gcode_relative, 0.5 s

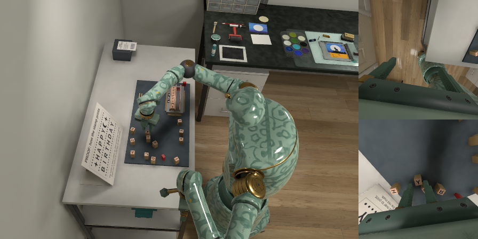R 569 -104 892, 0 1 -100, -97 23 0, 27. L 349 307 1011, 0 -1 -100, 0 -100 1, 110. Base. Camera 398 752 2165, 1 -59 -80, -99 -11 7

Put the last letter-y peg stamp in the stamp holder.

T1 G91 G1 X0.9 Y0.3 Z-17.0
